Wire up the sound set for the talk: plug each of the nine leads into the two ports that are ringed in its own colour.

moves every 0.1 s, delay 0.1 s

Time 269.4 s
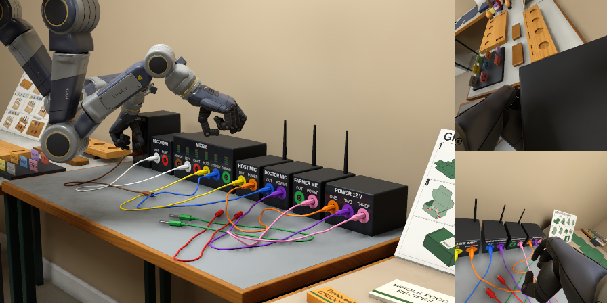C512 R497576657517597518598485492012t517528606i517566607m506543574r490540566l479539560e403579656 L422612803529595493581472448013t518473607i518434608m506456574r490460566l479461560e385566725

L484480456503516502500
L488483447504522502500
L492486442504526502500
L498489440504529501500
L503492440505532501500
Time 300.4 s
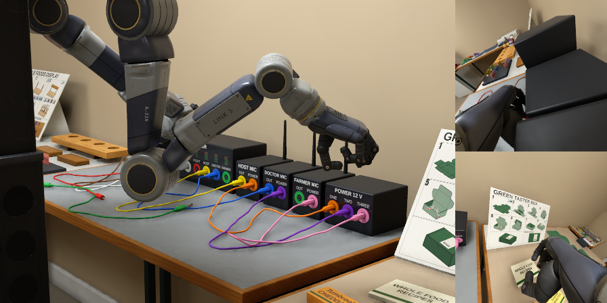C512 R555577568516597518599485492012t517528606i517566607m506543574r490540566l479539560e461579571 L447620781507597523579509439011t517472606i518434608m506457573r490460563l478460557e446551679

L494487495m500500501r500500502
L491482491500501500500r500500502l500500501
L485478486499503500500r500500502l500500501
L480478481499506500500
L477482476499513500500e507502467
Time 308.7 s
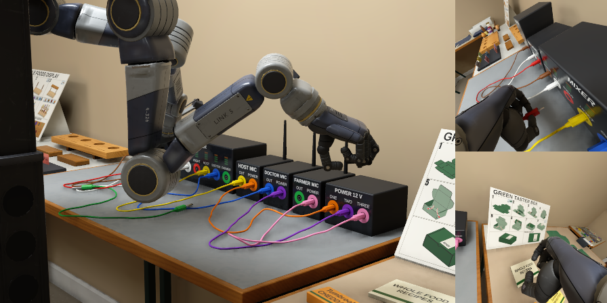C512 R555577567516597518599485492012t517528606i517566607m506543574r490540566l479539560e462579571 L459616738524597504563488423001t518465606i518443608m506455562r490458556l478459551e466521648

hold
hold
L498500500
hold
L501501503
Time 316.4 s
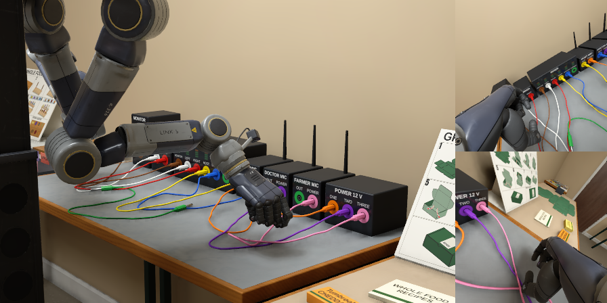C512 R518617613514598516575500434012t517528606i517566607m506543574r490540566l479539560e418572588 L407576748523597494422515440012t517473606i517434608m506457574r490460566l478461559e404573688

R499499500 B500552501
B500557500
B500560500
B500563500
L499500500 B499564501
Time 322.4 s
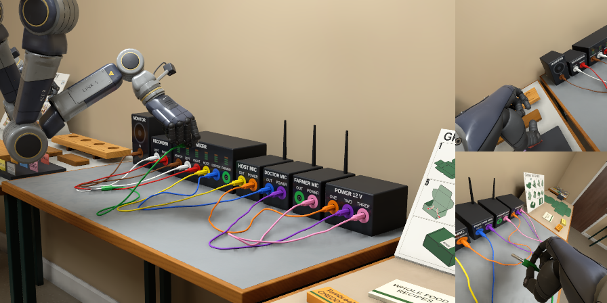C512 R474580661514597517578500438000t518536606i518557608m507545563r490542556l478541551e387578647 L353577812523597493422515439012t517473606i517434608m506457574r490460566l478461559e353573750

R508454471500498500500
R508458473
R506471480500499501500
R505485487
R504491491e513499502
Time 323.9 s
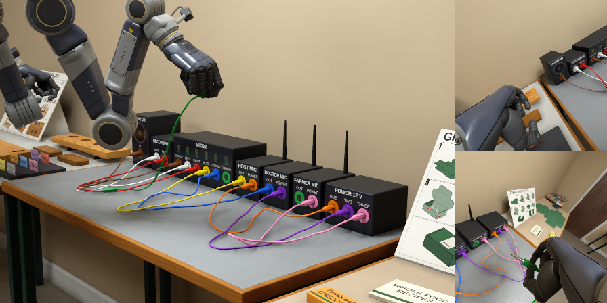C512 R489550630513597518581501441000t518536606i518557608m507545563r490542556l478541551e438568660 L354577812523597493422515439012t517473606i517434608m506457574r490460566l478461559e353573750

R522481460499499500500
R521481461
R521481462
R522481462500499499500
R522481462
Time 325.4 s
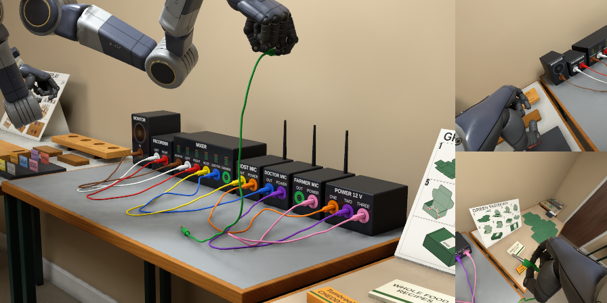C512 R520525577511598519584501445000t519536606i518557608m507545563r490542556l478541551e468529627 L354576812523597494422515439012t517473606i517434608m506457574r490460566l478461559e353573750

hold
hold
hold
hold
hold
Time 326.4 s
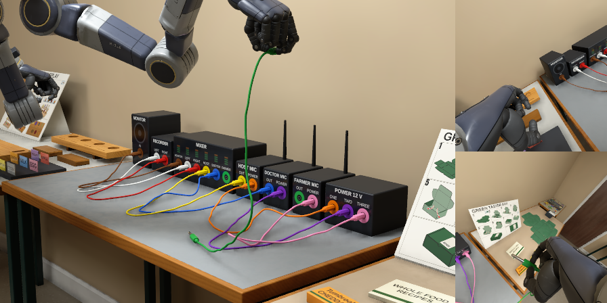C512 R520524578512598518584501445000t518536606i518557608m507545563r490543556l478541551e468530628 L354577812523597494422515439012t517473606i517434608m506457574r490460566l478461559e353573750

hold
hold
hold
hold
hold
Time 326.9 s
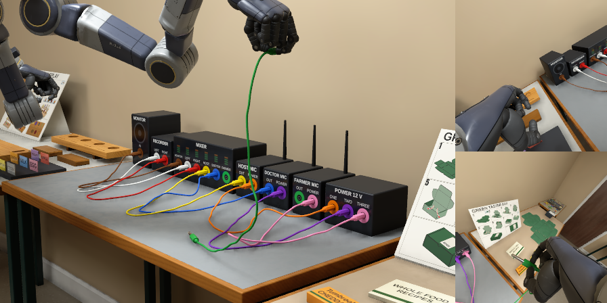C512 R520524578512598518584501445000t518536606i518557608m507545563r490543556l478541551e468530628 L354576812523597494422515439012t517473606i517434608m506457574r490460566l478461559e353573750

hold
hold
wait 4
R499504504
R499511509500501499500
R500521516500502499500
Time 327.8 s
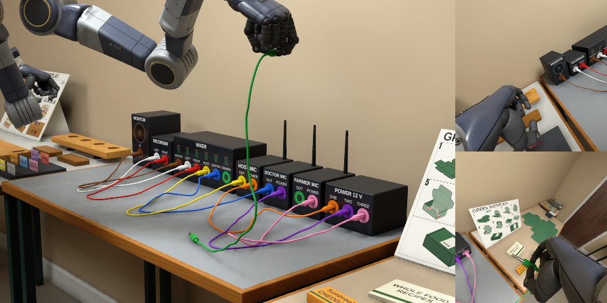C512 R520527579512598518583500444000t518536606i518557608m507545563r490543556l478541551e468532629 L354576812523597494422515439012t517473606i517434608m506457574r490460566l478461559e353573750

R502530523499503499500
R503538529499504499500
R502543533500504499500
R502545534500504499500
R503546534499504499500
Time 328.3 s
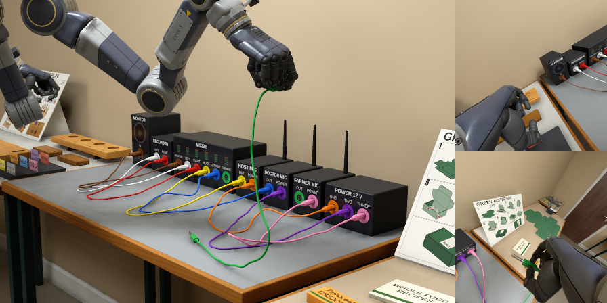C512 R522548595515597517579498439000t518536606i518557608m507545563r490543556l478541551e458551645 L354577812523597494422515439012t517473606i517434608m506457574r490460566l478461559e353573750

R503546534499504499500
R502545534499504499500
R502543534499504499500
R502542535499504499500
R501540536500504499500
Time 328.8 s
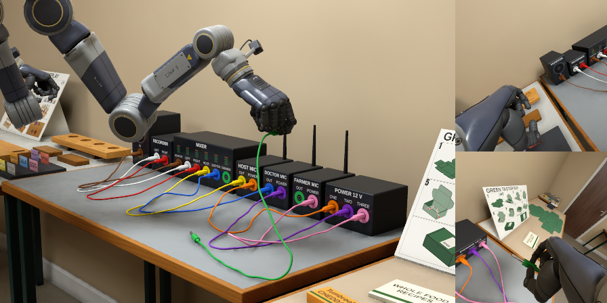C512 R524573614518597513574495433000t518536606i518557608m507545563r490543556l478541551e439567657 L354577812523597494422515439012t517473606i517434608m506457574r490460566l478461559e353573750

R500539537500504500500
R499537538499504500500
R499536538499504499500
R499536538499503499500
R499536538500503499500
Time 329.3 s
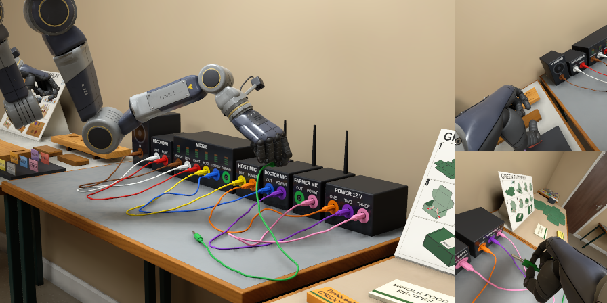C512 R525594635520598510569493428000t518536606i518557608m507545563r490543556l478541551e423574660 L353577812523597493422515439012t517473606i517434608m506457574r490460566l478461559e353573750

R499536538500504500500
R499536537499504500500
R499532534499504499500
R499527529500503499500
R499519520
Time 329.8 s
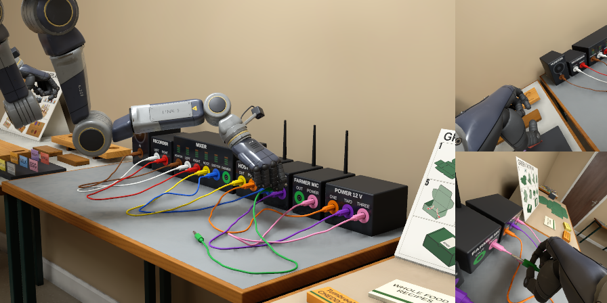C512 R525612654521597507564492424000t518536606i518557608m507545563r490543556l478541551e418575662 L354577812523597493422515439012t517473606i517434608m506457574r490460566l478461559e353573750

R500511512500501500500
R500505505
R499501501
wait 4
R500499498
R501499498
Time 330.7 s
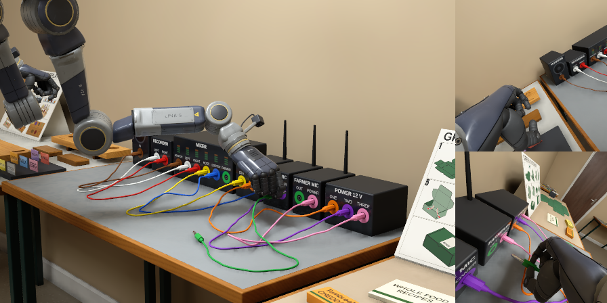C512 R525615657521597507563492423000t518536606i518557608m507545563r490543556l478541551e418575663 L353577812523597493422515439012t517473606i517434608m506457574r490460566l478461559e353573750

hold
hold
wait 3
R502502501t502523485i506476480
R505505504
R510508507500499501500
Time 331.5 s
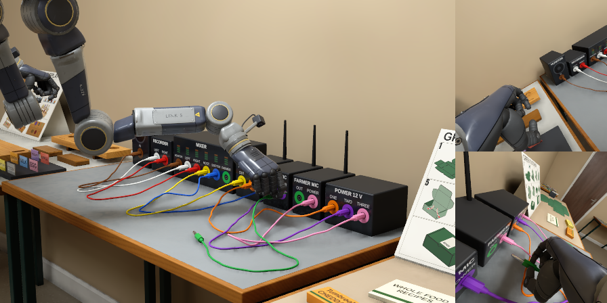C512 R526616657521597507563492423000t518536606i518557608m507545563r490543556l478541551e420574663 L353577812523597493422515439012t517473606i517434608m506457574r490460566l478461559e353573750

R513510509
R512509510500499500500
R510506508499499500500
R507502505
R504500503
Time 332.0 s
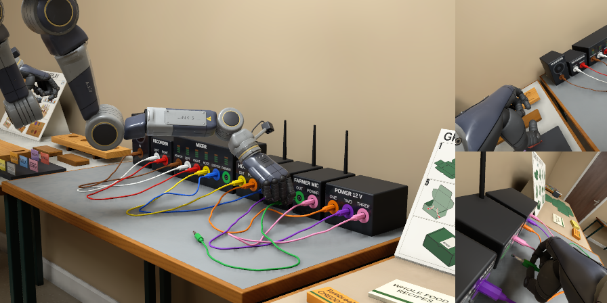C512 R532620662520598506565492424001t518536606i518557608m507545563r490543556l478541551e426571666 L354577812523597493422515439012t517473606i517434608m506457574r490460566l478461559e353573750

R503500503
R504499504
R505499504
R504499503
R502499502
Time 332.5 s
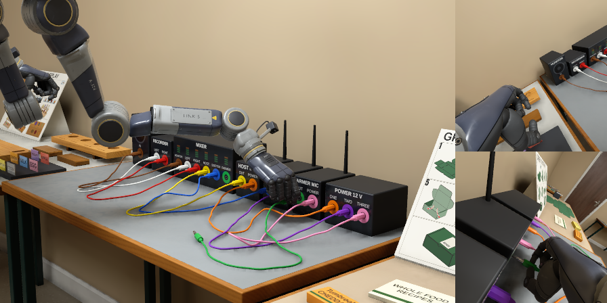C512 R535621664520598506565492424001t518536606i518557608m507545563r490543556l478541551e429570668 L353577812523597493422515439012t517473606i517434608m506457574r490460566l478461559e353573750

hold
hold
hold
hold
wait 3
R502500503
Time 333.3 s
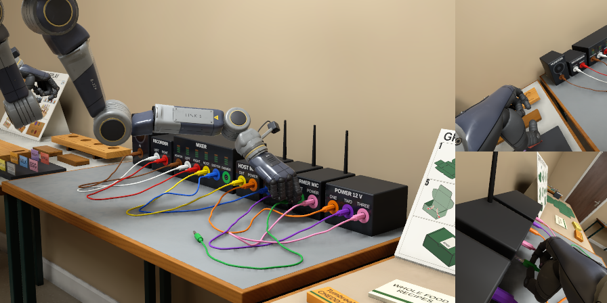C512 R535620665520598506565492424001t518536606i518557608m507545563r490543556l478541551e429570668 L353577812523597493422515439012t517473606i517434608m506457574r490460566l478461559e353573750

R505499505501502500500
R506499506501505500500
R505499507501507499500
R505499508500508499500
R505499508500508499500
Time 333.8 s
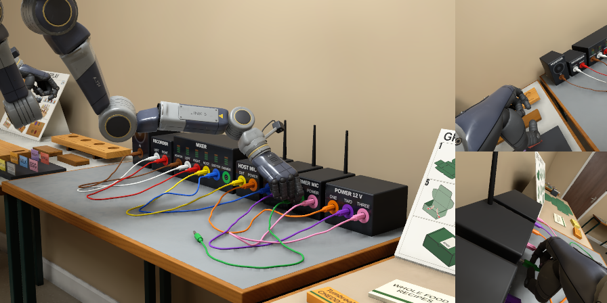C512 R537621667521598506558492419000t516536606i518557608m507545563r490543556l478541551e434567670 L353577812523597494422515439012t517473606i517434608m506457574r490460566l478461559e353573750

R506499509501508499500
R507499510501508499500
R509498511501506499500
R509498512500503499500t507522484i506476481
R510498512500501499500
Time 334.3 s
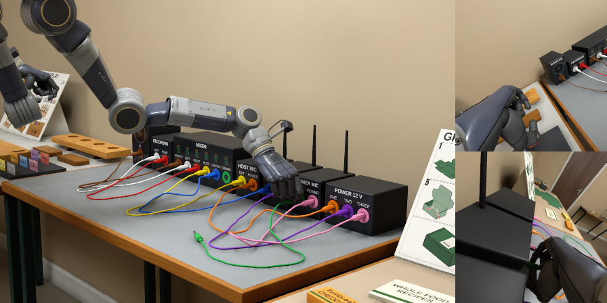C512 R539621668522597503546493411000t513537605i518558608m507545563r490543556l478541551e440562673 L353576812524597494422515439012t517473606i517434608m506457574r490460566l478461559e353573750

R508498511
R506498509
hold
hold
hold
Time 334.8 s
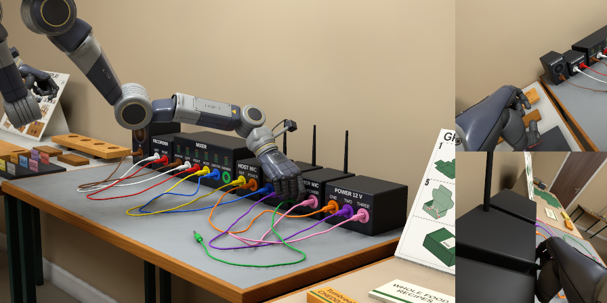C512 R540621669522598502545492411000t513537605i518558608m507545563r490543556l478541551e441561673 L353576812524597494422515439012t517473606i517434608m506457574r490460566l478461559e353573750

R502499504
R499500500500500500500t506517490i504480487
R499500500t502506497i501493497
R499500501t499500500i500501500
Rt499498500i499502500
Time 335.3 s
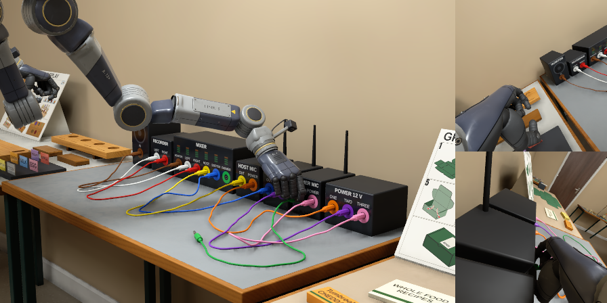C512 R540620669522598502545492411001t513536605i518559609m507545563r490543556l478541551e440561673 L353577812523597493422515439012t517473606i517434608m506457574r490460566l478461559e353573750

Rt500496500i500502500
Rt500495501i500503500
Rt503496501i500504499m500499505r500499502l500499501
Rt504497501m500498507r500498506l501498505
R499498499t503497500i499503499m500498508r500499504l501498505
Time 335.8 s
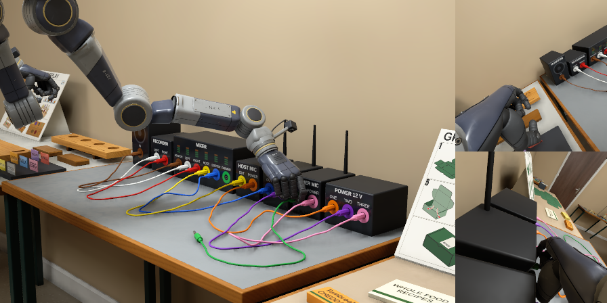C512 R540621669522598502545492411009t515530606i518565608m507544567r490541559l478540553e440561673 L353577812523597493422515439012t517473606i517434608m506457574r490460566l478461559e353573750

R498496498t502498500m500500506l500500502
R497493497i500501500r500500502l500500502
R494487495m500501502
R490482492r500500502e487507503
R483478486500499500500r500500502l501500502
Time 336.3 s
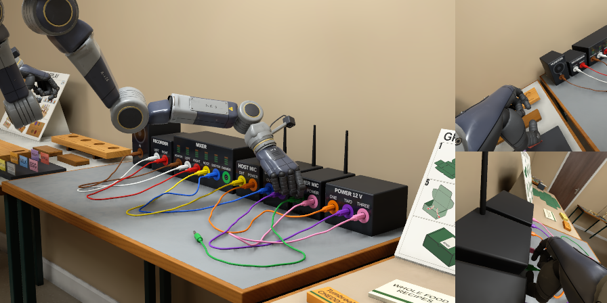C512 R538616667522598503545492411012t517528606i518566608m507544574r490541563l478539557e437564673 L354577812523597493422515439012t517473606i517434608m506457574r490460566l478461559e353573750

R475478479500496500500r500500502
R468481471501491500500
R463485464501486501500r500499501l500500501
R459489460501480501500r500499501
R458493459502475501500
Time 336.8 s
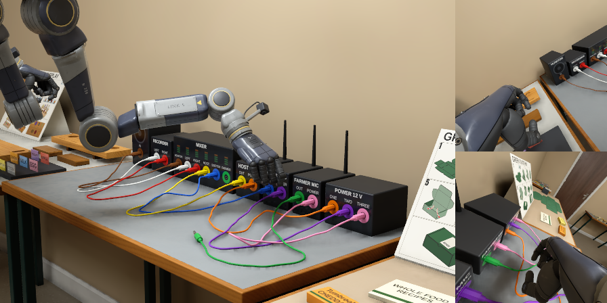C512 R520607652520598508563494422012t517528606i518566608m507544574r490540565l478539559e416576662 L353577812523597493422515439012t517473606i517434608m506457574r490460566l478461559e353573750

R461495461502471501500
R465497464501469501500
R468500467501467501500
R471503469501466502500
R470509469501466502500
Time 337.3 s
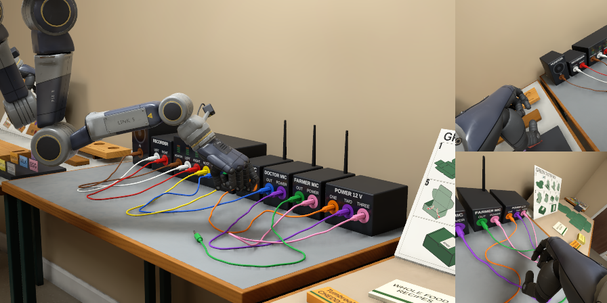C512 R500606633509598519595498469012t517528606i518566608m507544574r490540566l478539559e399579649 L353577812523597493422515439012t517473606i517434608m506457574r490460566l478461559e353573750

R469515468501466501500
R470519469501469501500
R472520473501473501500
R479516481500481501500
R487511487500488500500
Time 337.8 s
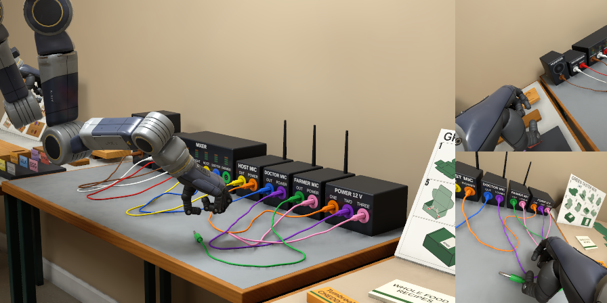C512 R485616618496597522598500520012t517528606i518566608m507544574r490540566l478539559e408579651 L354577812523597493422515439012t517473606i517434608m506457574r490460566l478461559e353573750

R493505494500494500500
R497501498
hold
hold
R499503502499500500500
R499508504
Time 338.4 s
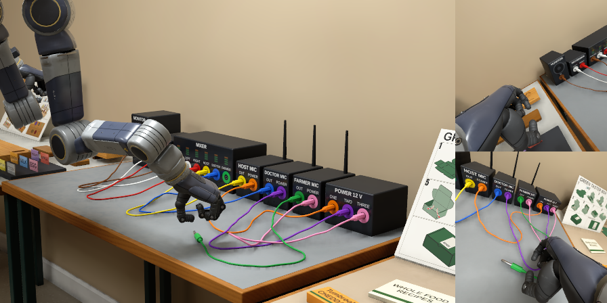C512 R483617617495598522597500525012t517528606i518566608m507544574r490540566l478539559e409579651 L353577812523597493422515439012t517473606i517434608m506457574r490460566l478461559e353573750

R498514508
R497518510500499500500
R497518509
R498516506
R499513502
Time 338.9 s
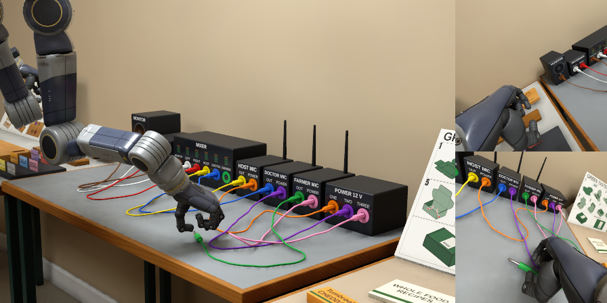C512 R482625621494598521597500526012t517528606i518566608m507544574r490540566l478539559e403579650 L353577812523597493422515439012t517473606i517434608m506457574r490460566l478461559e353573750

R499510500
R500507500
R500505500t501504500i500496500
Ri501495500
R499500499t501504500i501495500
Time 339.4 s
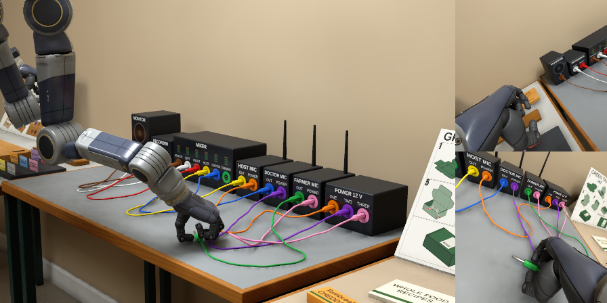C512 R482630622494598521597500526009t517530606i518564608m507544574r490540566l478539559e403579650 L354577812523597493422515439012t517473606i517434608m506457574r490460566l478461559e353573750

Ri500495500
Ri500495500
Rt500502500i501495500
Rt500503498i501495497
Rt501514493i503486492m500500498r500500498l501500498
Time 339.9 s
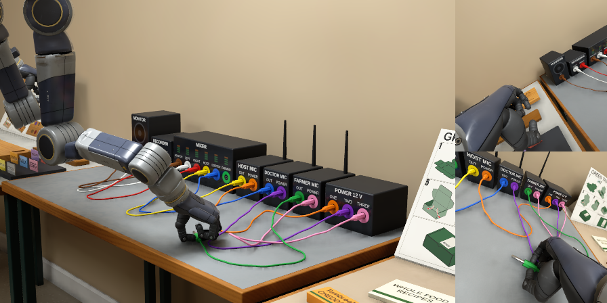C512 R482630622495598521597500526003t518533606i519558608m507544574r490540566l478539559e403579650 L353577812523597493422515439012t517473606i517434608m506457574r490460566l478461559e353573750

Rt503523486i505479485m500500497r500500497
Rt503525484i505477483m500500497r500500497l501500497
Rm500500497r500500497
R499497500m500500497r500500497l501500498
R499494500i505476482m500500497r500500497l500500498
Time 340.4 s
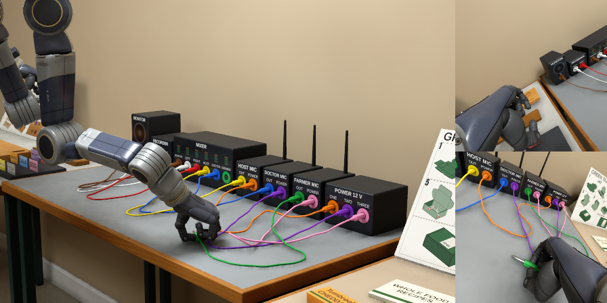C512 R482630622495598521597500526000t518536605i519557608m507544569r490540562l479539556e402579650 L353577812523597493422515439012t517473606i517434608m506457574r490460566l478461559e353573750

R500487500t503524484m500500497r500500497l500500498
R500480501500501500500
R499474506500502501500m500500497r500501498l500501498
R499470512500504501500
R499468521499508501500
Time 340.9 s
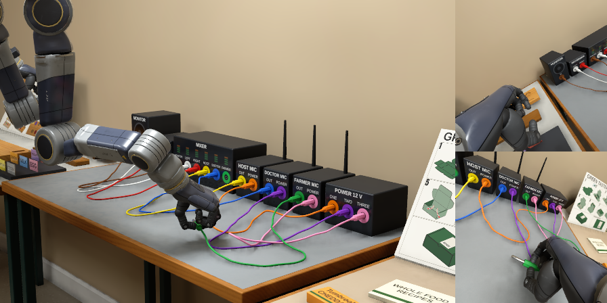C512 R482620624494598521597501523000t517536606i519557608m507544565r490541558l479540553e400579650 L354577812523597494422515439012t517473606i517434608m506457574r490460566l478461559e353573750

R498469529499511502500t504524483m500501498r500501498l500501499
R497471536500513502500
R497473540500515502500
R496476543501517503500r499502499l500501499
R494481544501518503500
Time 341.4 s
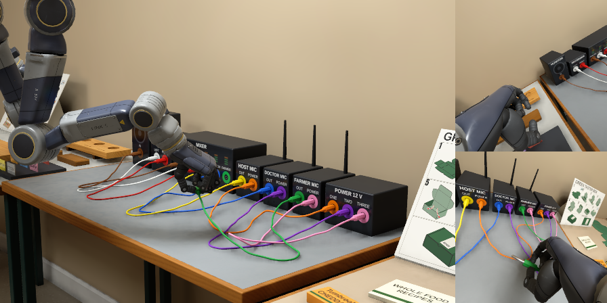C512 R481604642495598520600505501000t518536606i519557608m507545563r490542556l478541552e385578643 L353577812523597493422515439012t517473606i517434608m506457574r490460566l478461559e353573750

R490488545501519503500
R487493546501521503500
R486497546502522504500
R486501546502521504500
R490505546502520503500
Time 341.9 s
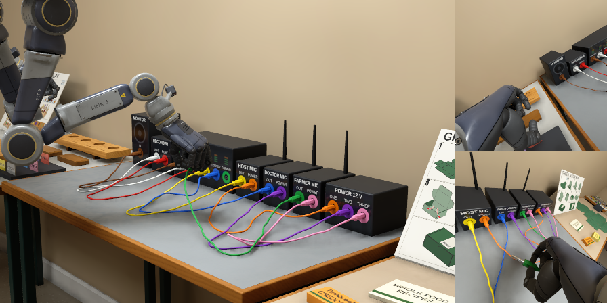C512 R476600668497597523593511464000t518536606i519557608m507545563r490543556l478542551e386577638 L353577812523597493422515439012t517473606i517434608m506457574r490460566l478461559e353573750

R495509546501519503500
R501514545501517503500
R505517544502515502500
R507520544502514502500
R508521543502513502500
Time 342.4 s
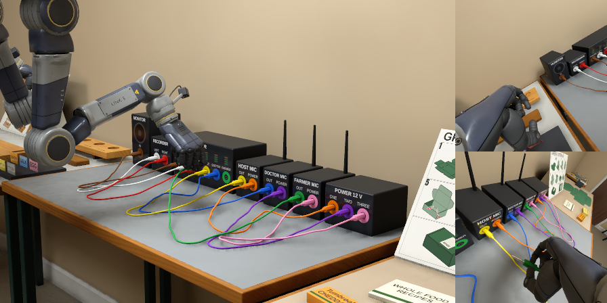C512 R475607693501597525576516437000t518536606i519557608m507545563r490543556l478542551e402579647 L354577812523597493422515439012t517473606i517434608m506457574r490460566l478461559e353573750

R508519539502512502500
R506515533502510501500
R504510523502507501500
R502506513501504500500
R501503505501502500500
